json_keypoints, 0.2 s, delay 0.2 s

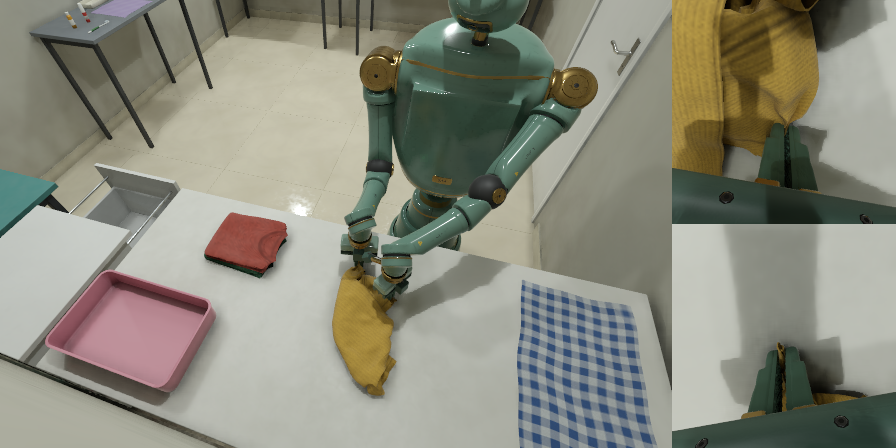R 411 -191 12, 1 0 -100, -21 98 0, 6. L 493 -70 17, 0 1 -100, -87 49 1, 3. Base. Camera 993 -38 964, -58 -23 -78, -32 95 -3
{"right": {"points": [410.1, -191.4, 132.3, 413.5, -203.5, 12.3, 408.2, -178.3, 12.4]}, "left": {"points": [492.8, -71.2, 136.6, 482.8, -64.5, 16.6, 502.4, -75.7, 16.5]}, "base": [0.0, 0.0, 0.000]}

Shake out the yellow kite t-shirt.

{"right": {"points": [411.4, -193.0, 178.3, 418.6, -203.7, 58.2, 406.5, -179.2, 58.4]}, "left": {"points": [490.9, -61.7, 173.7, 481.1, -56.2, 53.8, 499.0, -65.0, 53.6]}}
